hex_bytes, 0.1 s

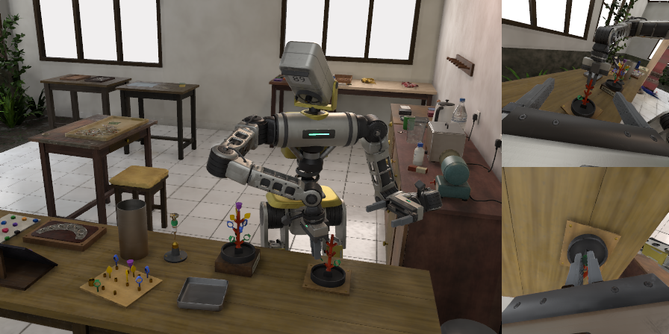R 223 744 1319, 14 99 4, -27 -1 96, 10. L 433 632 1373, -90 9 -43, -43 0 90, 110. Base. Camera 1649, 1 33 94, 100 -2 0

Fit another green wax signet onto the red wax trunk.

7FD7FD8168097E37FFEFA800800800800800800000800800800
